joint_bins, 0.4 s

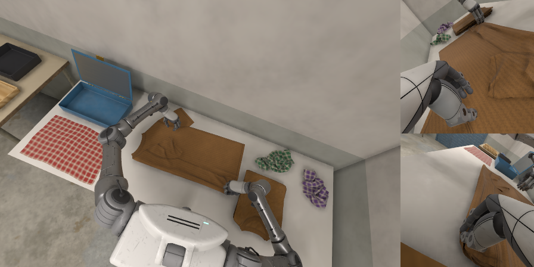R joints 11 50 -28 127 79 -76 -39, 414 -206 826, -9 3 -100, 0 100 3, 0, tips 18 47 132, 24 61 135, 6 59 134, -11 57 131. L joints 46 46 -36 73 99 -83 -66, 660 293 863, -9 -3 -100, 0 100 -3, 30, tips 15 -27 134, 25 -74 136, 7 -74 136, -11 -74 131. Torso joints 755. Base. Camera 83 22 1982, 48 6 -87, 36 -92 14

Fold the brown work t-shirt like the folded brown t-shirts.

114 132 128 145 120 132 134 0 128 128 128 128 128 128 128 128 128 128 128 128 128 128 128 128 128 128 128 73 128 128 128 128 128 128 128 128 128 128 128 128 128 128 128 128
